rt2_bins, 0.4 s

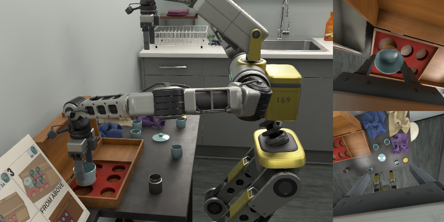R 439 -157 1180, 0 0 -100, 0 -100 0, 110. L 571 334 878, -1 0 -100, 0 -100 0, 69. Base. Camera 178 1212 1452, 13 -91 -38, -99 -13 -3

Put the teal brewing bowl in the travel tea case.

0 128 128 128 128 128 128 0 135 133 119 128 128 128 106 128 128 128
